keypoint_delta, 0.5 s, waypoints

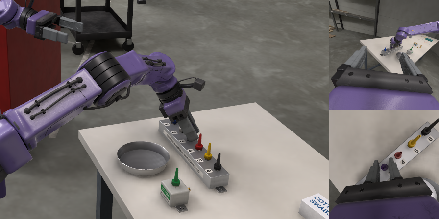R 140 759 1307, 53 84 -7, -12 -1 -99, 28. L -229 578 1539, 95 10 -29, -29 0 -96, 94. Camera 819, 4 47 88, 100 -8 0

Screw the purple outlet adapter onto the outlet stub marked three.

R517499450422500594501501621 L500500500500500499500500499
